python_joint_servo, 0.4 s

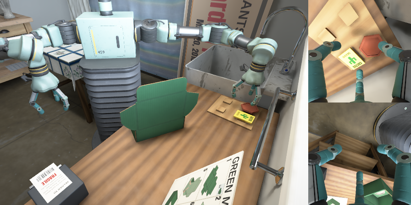R joints 90 46 -81 120 -127 121 83, 423 -201 918, 0 0 -100, -64 77 0, 85, tips 0 -51 146, 44 25 147, -44 25 147. L joints 67 86 -66 72 -127 111 77, 357 677 865, 0 -1 -100, -61 80 -1, 89, tips 0 53 147, 46 -26 146, -46 -26 147. Torso joints 283. Base. Camera 1028 166 1362, -80 6 -60, 8 100 0
right.servo_j([1.579, 0.804, -1.413, 2.093, -2.213, 2.109, 1.444])
right.gripper.move(0.085)
right.move_thumb(0.000, -0.051, 0.146)
right.move_index(0.044, 0.025, 0.147)
right.move_middle(-0.044, 0.025, 0.147)
left.servo_j([1.178, 1.507, -1.151, 1.264, -2.224, 1.934, 1.347])
left.gripper.move(0.089)
left.move_thumb(0.000, 0.053, 0.147)
left.move_index(0.046, -0.026, 0.146)
left.move_middle(-0.046, -0.026, 0.147)
torso.move(0.283)
base.move(0.000, 0.000, 0.000)

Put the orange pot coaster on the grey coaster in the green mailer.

right.servo_j([1.579, 0.806, -1.412, 2.094, -2.212, 2.110, 1.444])
right.gripper.move(0.086)
right.move_index(0.045, 0.026, 0.147)
right.move_middle(-0.045, 0.026, 0.147)
left.servo_j([1.215, 1.440, -1.244, 1.044, -2.182, 1.838, 1.383])
left.gripper.move(0.090)
